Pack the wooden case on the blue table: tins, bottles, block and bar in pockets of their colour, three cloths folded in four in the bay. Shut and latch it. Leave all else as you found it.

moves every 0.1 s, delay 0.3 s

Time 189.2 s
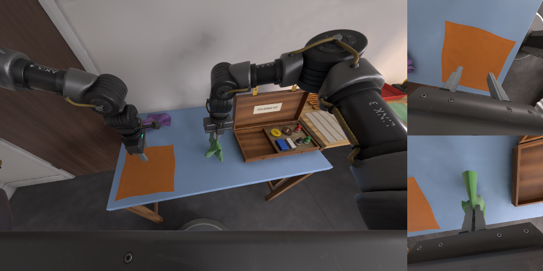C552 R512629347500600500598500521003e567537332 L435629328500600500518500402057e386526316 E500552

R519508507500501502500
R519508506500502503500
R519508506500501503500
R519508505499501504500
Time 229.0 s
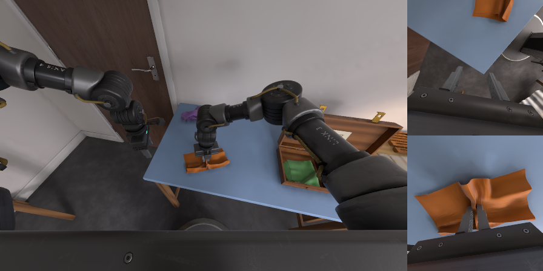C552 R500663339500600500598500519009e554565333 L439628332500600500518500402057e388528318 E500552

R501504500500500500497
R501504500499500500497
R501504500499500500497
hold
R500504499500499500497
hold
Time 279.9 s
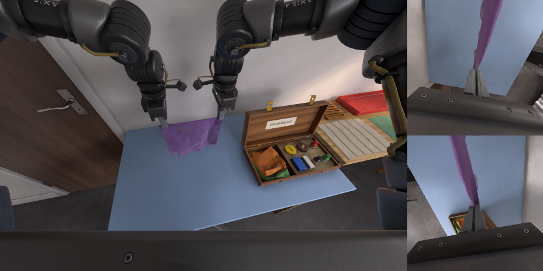C552 R513596349500600500479500598003e567510323 L461596338500600500521500402003e406507317 E500552

hold
hold
hold
hold
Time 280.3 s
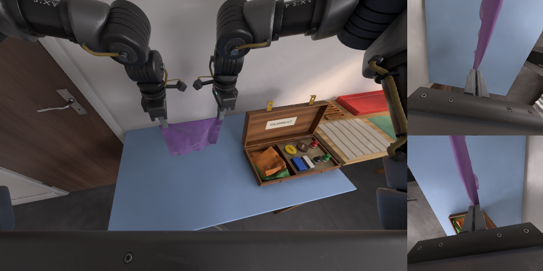C552 R513596349500600500479500598003e567510323 L461596338500600500521500402003e406507317 E500552

hold
hold
hold
hold
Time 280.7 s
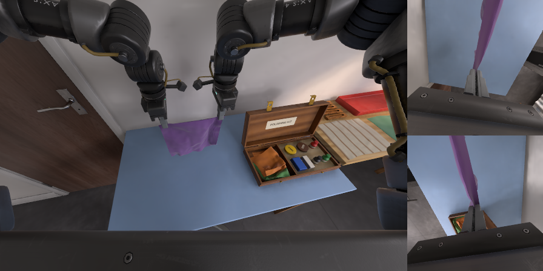C552 R513596349500600500479500598003e567510323 L461596338500600500521500402003e406507317 E500552

hold
R499502504 L499501503
R499504508 L498504508
R498507512 L497507512
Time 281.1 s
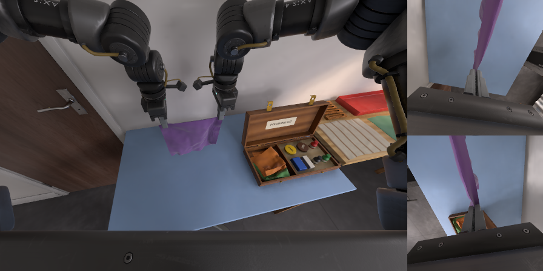C552 R513596349500600500479500598003e567510323 L461596338500600500521500402003e406507317 E500552

R497509515 L497510515
R497511514 L498512514
R498513512 L498513512
R499514507 L499514507
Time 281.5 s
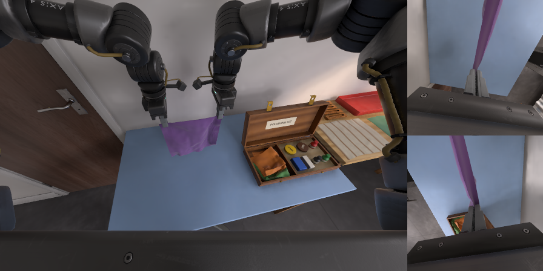C552 R513598353500600500479500598003e565512324 L461598342500600500521500402003e407509318 E500552

R500515502 L499515502
R500517497 L500516498
R501518495e503508503 L501517495
R502518493 L502518492
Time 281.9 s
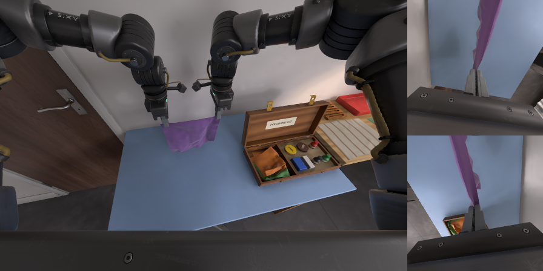C552 R512604356500600500479500598003e563516326 L460604345500600500521500402003e407513321 E500552

R502517492 L502517491
R502516490 L502516490
R502515489 L502515489
R503514487 L503515488e503506503
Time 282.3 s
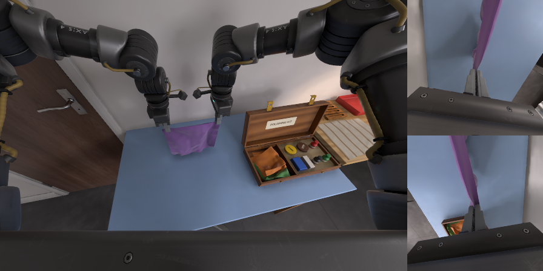C552 R513610354500600500479500598003e564518327 L460610343500600500521500402003e407516322 E500552

R503514486 L503514487
R503513486 L503513486
R503513486 L503513485
R503513486 L503513486
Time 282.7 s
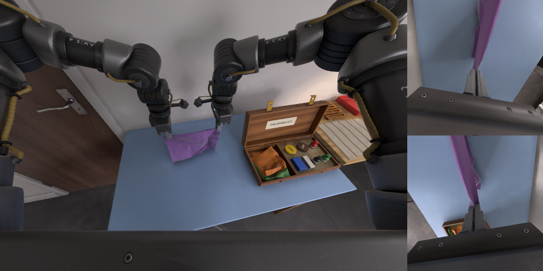C552 R514616349500600500479500598003e566522328 L462616339500600500521500402003e408520324 E500552

R503514485 L503513486
R503513486 L503513486
R503513486 L503513486
R503513486 L503513485
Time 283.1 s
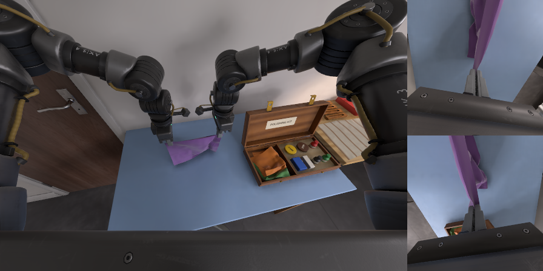C552 R515621344500600500479500598003e568525329 L463621333500600500521500402003e409524325 E500552

R503513486 L503513486
R503512486 L503513486
R503512485e500504501 L503513486
R503513485e501507502 L503512485
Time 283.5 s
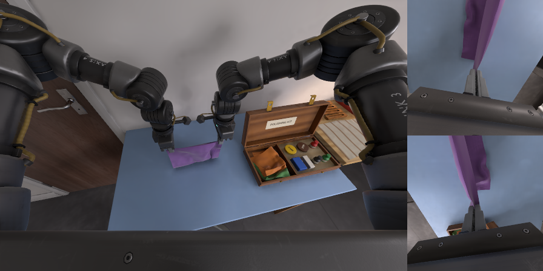C552 R516626340500600500479500598003e569528330 L464625329500600500521500402003e410526326 E500552

R503512486e501507502 L503512485
R503513486e501509502 L503513486
R503513486 L503513486
R503513485 L503513486
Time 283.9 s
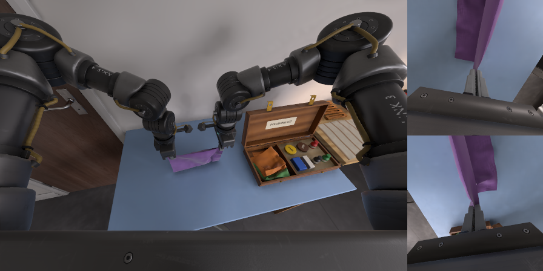C552 R517631334500600500479500598003e570531331 L465631323500600500521500402003e412530328 E500552

R503512486 L502512486
R503512486 L503513486
R503513486 L503513486
R503512488 L503511488
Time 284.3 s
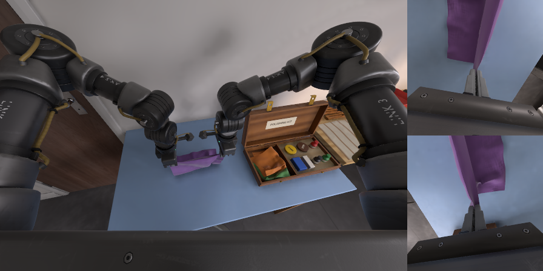C552 R518636328500600500479500598003e570535332 L466636317500600500521500402003e415535330 E500552

R503509490 L502509490
R502506492 L501507492
R501505494 L501505494
hold
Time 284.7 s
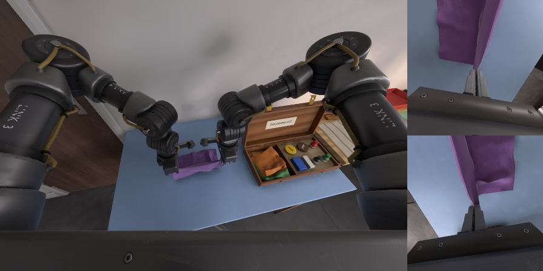C552 R519640324500600500479500598003e570539332 L467640313500600500521500402003e418540331 E500552

hold
hold
hold
R499500503 L499500502
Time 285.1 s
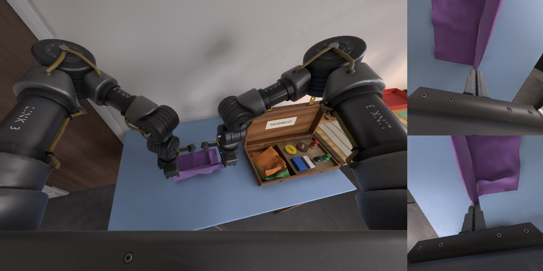C552 R519642322500600500479500598003e570540332 L467642311500600500521500402003e419541331 E500552

R499500506 L499500505
R498501509 L498501509e497497499
R498502512 L497502511500499500500
R497503514500499500500 L497503513
R497503515 L497503513500499500500
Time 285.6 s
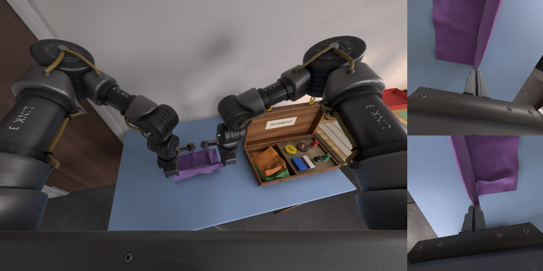C552 R519642324500600500479500598003e570540332 L467642313500600500521500402003e418541331 E500552

R497504514 L497504514
R497505514 L497505513
R497507514 L497507513
R497508514 L497508513
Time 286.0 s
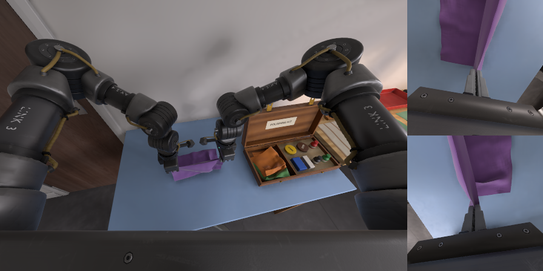C552 R518643330500600500478500598003e569541333 L466643318500600500522500402003e416541331 E500552

R497509514501499500500 L497509513
R497509513 L498509513
R497510512 L498510512500499500500
R498511512 L497511512
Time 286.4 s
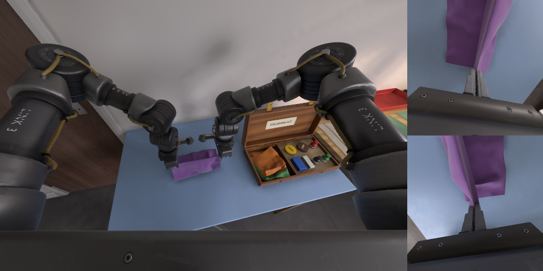C552 R517646334500600500478500598003e569543333 L465646322500600500522500402003e414543331 E500552

R498511512 L497511511
R498511512e495505501 L497511512501500500500
R498512510 L498512511
R498513510 L498513511
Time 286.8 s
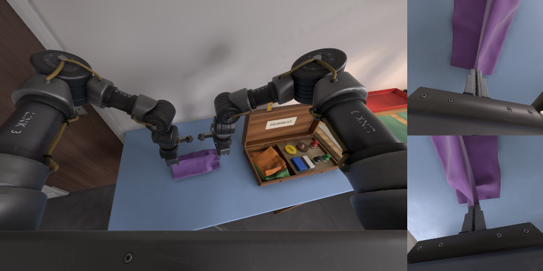C552 R516650340500600500477500597003e566547333 L464650327500600500523500403003e413547331 E500552

R498513509 L498513509
R498513509 L498513508
R498514507 L498513507
R499514506 L499514506
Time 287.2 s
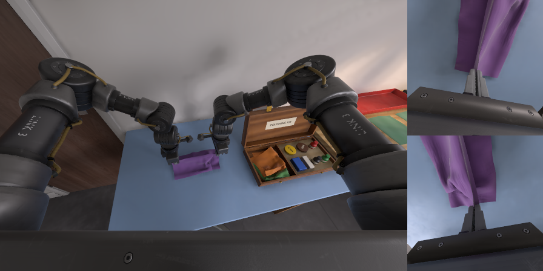C552 R515655344500600500477500597003e564551334 L463656332500600500523500403003e413551331 E500552

R499512505 L499513504
R500511504 L499511503
R499508503 L500507502
R500506502 L500506502
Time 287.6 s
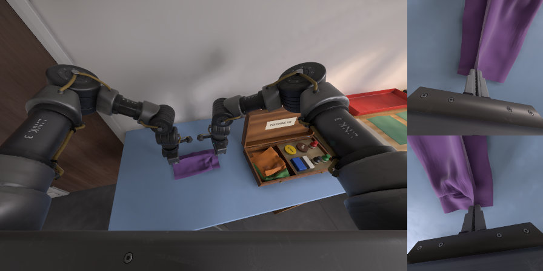C552 R514661346500600500477500597003e562555334 L462661334500600500523500403003e413555331 E500552

L500506501
hold
hold
hold
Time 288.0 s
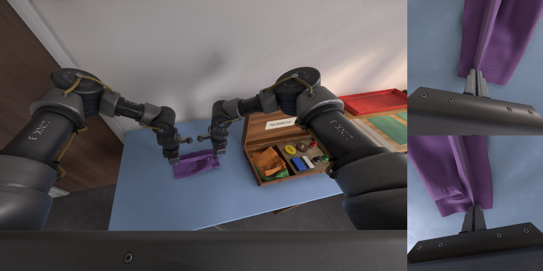C552 R514663347500600501477499597003e562557334 L462662335500600501523501403003e413556332 E500552

hold
hold
hold
R499500501
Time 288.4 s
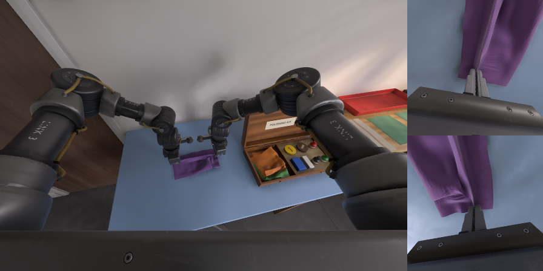C552 R514663347500600501477499597003e562557334 L463662335500600501523501403003e413556331 E500552

hold
hold
hold
R500502500 L500502500
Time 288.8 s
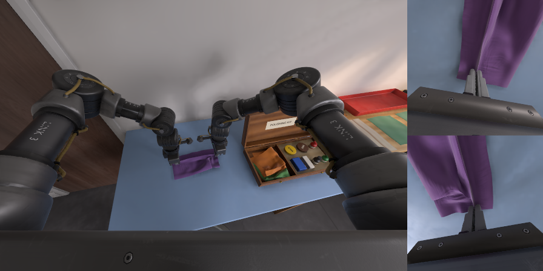C552 R514663347500600501477500597003e562557333 L462663335500600500523500403003e413557331 E500552

R500503500 L500503500
R500503500
R500502500499500500510 L500501500500500500510
R500502501499500500505 L500501501499500500506
R500502503500500500506 L499501503499500500510
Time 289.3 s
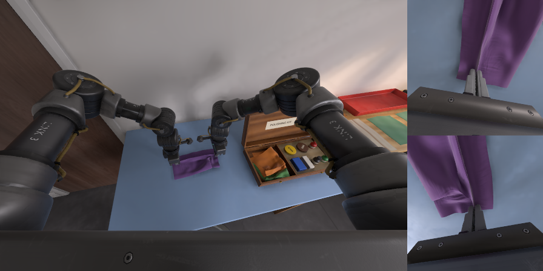C552 R514664347500600501477499597003e561557334 L462664335500600501523500403003e413558331 E500552

R499502503 L499501504
R499502504500500500512 L499501504500499500511e503497501
R499502504 L499501504e503497501
R500502504500500500507 L499501504500500500506e500500500
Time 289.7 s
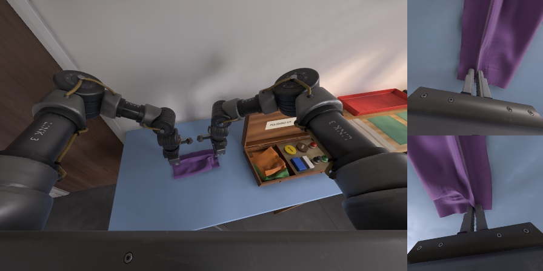C552 R514664348500600500477500597008e561557334 L462664335500600500523500403008e413558331 E500552

R500502505 L499501505e500501500
R499502504500500500506 L499502505500500500507
R499502504 L499501504
R499502504500500500506 L499501504500500500506
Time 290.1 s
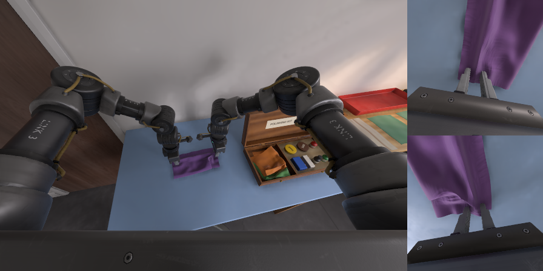C552 R514663349500600500477500597025e561557334 L462663337500600500523500403024e414556331 E500552

R500502504 L499502504
R500502504 L499502504
R500502503
R500501502 L499500502
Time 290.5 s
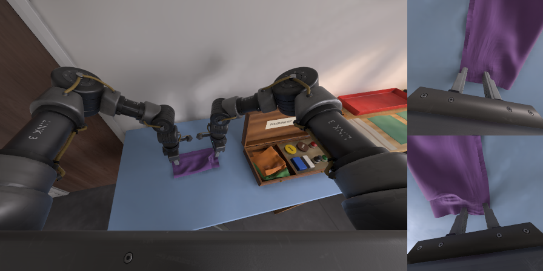C552 R513663350500600500477500597036e560557334 L462663338500600500523500403036e414556331 E500552

R500497501e498493500 L499495501
R500492501e499489500 L499489501
R500485501e501486501 L500480500
R500480500500499500505 L499475499
